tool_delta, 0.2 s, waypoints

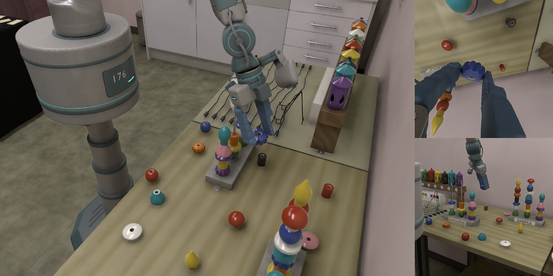R 157 497 650, 35 91 -22, 81 -18 55, 47. Base. Camera 731, 0 62 78, 100 0 0

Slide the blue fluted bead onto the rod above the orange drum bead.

R513506484496499492490 B500499500
